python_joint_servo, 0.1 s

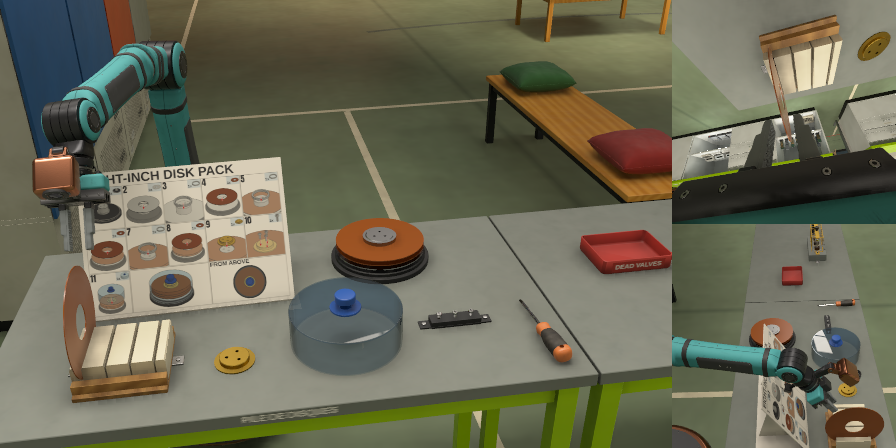R joints -7 3 87 8 55 -14, 808 120 224, 54 18 -82, -32 95 0, 25. Base. Camera 1765 792 814, -86 -18 -47, -19 98 -3
arm.servo_j([-0.127, 0.059, 1.521, 0.135, 0.967, -0.237])
arm.gripper.move(0.025)
base.move(0.000, 0.000, 0.000)

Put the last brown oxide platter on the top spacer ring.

arm.servo_j([-0.128, 0.058, 1.523, 0.127, 0.961, -0.227])
